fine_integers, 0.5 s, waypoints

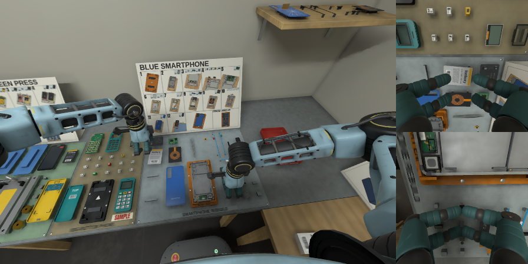R 328 -160 10, 0 0 -100, 100 -1 0, 0, tips 19 -7 108, 19 8 109, -19 6 108, -19 -7 108. L 512 157 75, 0 0 -100, 100 -2 0, 31, tips 19 23 109, 19 -24 109, -19 -24 109, -19 24 109. Base. Head -8 50. Camera 130 -11 600, 64 -8 -77, -13 -99 0
32794,-15956,1040,22355,22049,-16,0,1857,-729,10837,1857,757,10888,-1857,602,10783,-1857,-675,10813,51237,15658,7456,-22393,-22019,23,3069,1859,2322,10905,1857,-2368,10909,-1857,-2368,10893,-1857,2350,10871,0,0,0,-1315,8724

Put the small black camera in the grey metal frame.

38442,-7113,3199,22346,22058,-21,18,1857,-630,10707,1857,546,10644,-1857,377,10653,-1857,-445,10682,51263,15706,7438,-22396,-22022,28,3056,1859,2326,10899,1857,-2374,10899,-1857,-2376,10883,-1857,2358,10861,5,-1,0,-1314,8718
